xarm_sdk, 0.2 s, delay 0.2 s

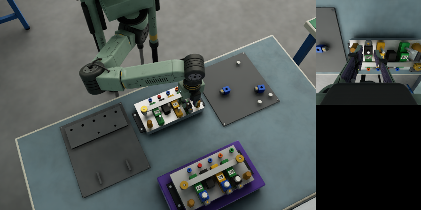R 640 64 107, 0 0 -100, 0 -100 0, 30. Base. Camera 1079 -246 1149, -41 17 -90, 41 91 -2
arm.set_servo_cartesian([640.4, 64.3, 106.6, -179.9, 0.0, -0.1])
arm.set_gripper_position(216)
base.move(0.0, 0.0, 0.0)

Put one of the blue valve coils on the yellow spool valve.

arm.set_servo_cartesian([646.3, 127.0, 127.5, -180.3, 0.0, -18.6])
arm.set_gripper_position(282)
base.move(-0.1, 0.0, 0.0)
